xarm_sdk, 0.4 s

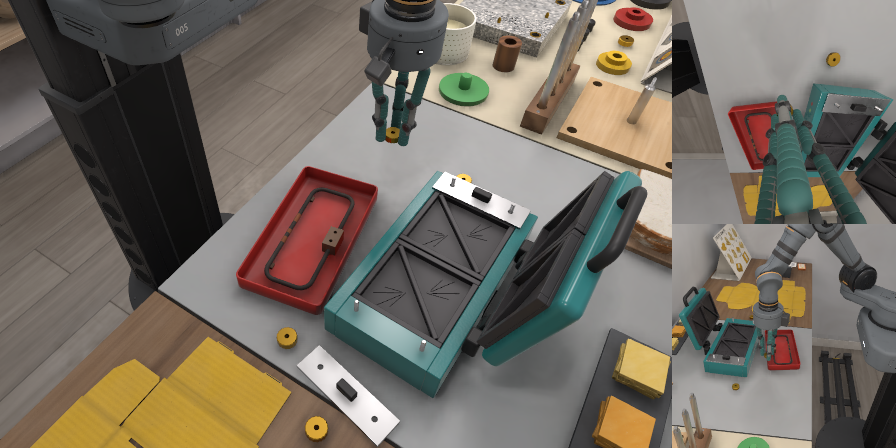R 481 71 123, -1 0 -100, 67 74 0, 25. Base. Camera 748 -508 647, -35 54 -77, 84 55 1
arm.set_servo_cartesian([481.3, 71.4, 122.7, -179.7, -0.6, 138.0])
arm.set_gripper_position(166)
base.move(0.0, 0.0, 0.0)

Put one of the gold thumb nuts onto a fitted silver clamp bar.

arm.set_servo_cartesian([565.5, 70.0, 122.0, -180.1, -0.1, 155.3])
arm.set_gripper_position(104)
